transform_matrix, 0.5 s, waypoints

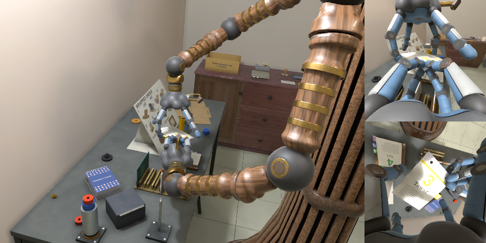R 533 -56 235, -10 20 -97, 55 83 11, 132, tips 0 -76 179, 146 0 158, 0 77 179, -140 0 163. L 500 13 226, 25 -97 0, -68 -18 71, 4, tips 0 12 177, 12 1 177, 0 -12 177, -12 0 177. Base. Camera 263 1052 878, 19 -87 -46, -97 -25 7
right matrix: -0.831 0.547 -0.098 0.533 0.522 0.829 0.200 -0.056 0.191 0.115 -0.975 0.235; gripper: 0.132; thumb: 0.000 -0.076 0.179; index: 0.146 0.000 0.158; middle: 0.000 0.077 0.179; ring: -0.140 0.000 0.163
left matrix: 0.689 -0.682 0.248 0.500 0.174 -0.176 -0.969 0.013 0.704 0.710 -0.003 0.226; gripper: 0.004; thumb: 0.000 0.012 0.177; index: 0.012 0.001 0.177; middle: 0.000 -0.012 0.177; ring: -0.012 0.000 0.177
base: 0.000 0.000 0.000

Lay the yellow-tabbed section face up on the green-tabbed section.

right matrix: -0.834 0.545 -0.087 0.534 0.515 0.826 0.230 -0.054 0.197 0.147 -0.969 0.229; gripper: 0.113; thumb: 0.000 -0.065 0.179; index: 0.147 0.000 0.157; middle: 0.000 0.067 0.179; ring: -0.146 0.000 0.157
left matrix: 0.681 -0.690 0.247 0.500 0.172 -0.177 -0.969 0.013 0.712 0.702 -0.002 0.226; gripper: 0.000; thumb: -0.001 -0.007 0.164; index: -0.012 -0.004 0.161; middle: 0.003 0.015 0.158; ring: 0.015 0.009 0.158
base: -0.001 0.000 0.000
